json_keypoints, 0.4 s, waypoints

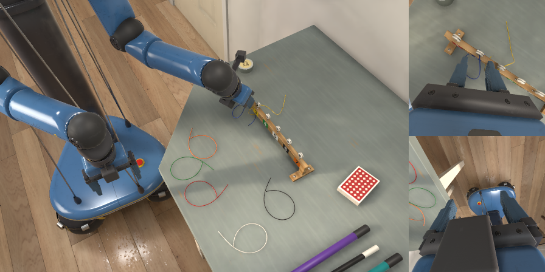R 516 100 886, 0 0 -100, 0 -100 0, 94. L 410 512 870, -24 44 -87, 88 47 0, 38. Camera 1013 194 1676, -55 17 -82, 40 91 -8
{"right": {"points": [516.0, 99.9, 1006.2, 515.7, 156.8, 886.1, 515.7, 42.8, 886.2]}, "left": {"points": [438.2, 459.4, 973.6, 435.6, 525.7, 869.5, 384.3, 498.4, 869.6]}}

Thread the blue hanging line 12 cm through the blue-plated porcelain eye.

{"right": {"points": [514.7, 99.6, 1007.0, 514.7, 156.5, 887.0, 514.6, 42.5, 887.0]}, "left": {"points": [393.6, 514.4, 993.8, 419.5, 558.3, 881.3, 361.6, 553.8, 881.2]}}
